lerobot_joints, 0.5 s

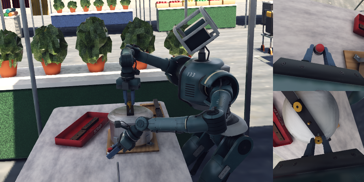R joints 114 9 -95 82 -66 93 -161, 437 19 234, -1 -1 -100, -81 59 0, 24. L joints 80 57 -91 102 -123 39 36, 597 220 80, 68 -30 -67, -40 -92 0, 31. Torso joints 260. Base. Camera 888 1583 793, -28 -91 -30, -95 31 -5
{"right_j1.pos": 114.5, "right_j2.pos": 9.3, "right_j3.pos": -95.1, "right_j4.pos": 82.4, "right_j5.pos": -65.5, "right_j6.pos": 92.9, "right_j7.pos": -161.2, "right_grip.pos": 22, "left_j1.pos": 80.3, "left_j2.pos": 57.2, "left_j3.pos": -91.2, "left_j4.pos": 101.9, "left_j5.pos": -122.9, "left_j6.pos": 38.8, "left_j7.pos": 35.7, "left_grip.pos": 28, "t1.pos": 260.0, "forward.pos": 0.0, "left.pos": 0.0, "turn_left.pos": 0.0}

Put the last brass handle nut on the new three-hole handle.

{"right_j1.pos": 112.7, "right_j2.pos": 9.8, "right_j3.pos": -96.1, "right_j4.pos": 84.1, "right_j5.pos": -67.2, "right_j6.pos": 90.9, "right_j7.pos": -160.4, "right_grip.pos": 0, "left_j1.pos": 80.3, "left_j2.pos": 57.3, "left_j3.pos": -91.2, "left_j4.pos": 102.0, "left_j5.pos": -122.9, "left_j6.pos": 38.9, "left_j7.pos": 35.7, "left_grip.pos": 0, "t1.pos": 260.1, "forward.pos": 0.0, "left.pos": 0.0, "turn_left.pos": 0.0}
